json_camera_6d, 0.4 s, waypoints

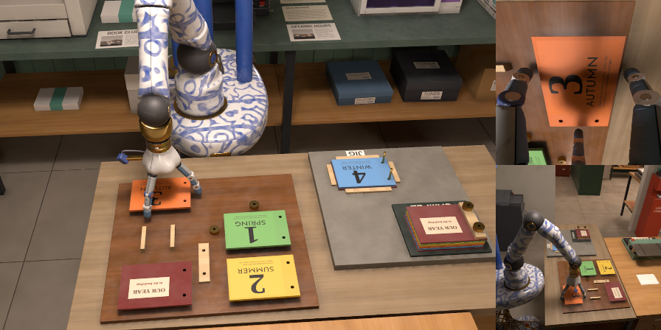R -208 67 1372, 0 75 66, 43 -60 68, 142, tips 0 -82 147, 71 41 147, -71 41 147. Base. Camera 995, 0 -75 -66
{"arm": {"position": [-0.208, 0.067, 1.372], "rotation": [-0.902, -0.287, 0.323, 0.432, -0.595, 0.677], "gripper": 0.142, "thumb": [0.000, -0.082, 0.147], "index": [0.071, 0.041, 0.147], "middle": [-0.071, 0.041, 0.147]}, "base": [0.000, 0.000, 0.000]}

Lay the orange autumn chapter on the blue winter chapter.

{"arm": {"position": [-0.208, 0.069, 1.374], "rotation": [-0.905, -0.283, 0.319, 0.426, -0.591, 0.685], "gripper": 0.142, "thumb": [0.000, -0.081, 0.147], "index": [0.064, 0.037, 0.149], "middle": [-0.070, 0.040, 0.146]}, "base": [0.000, 0.000, -0.001]}
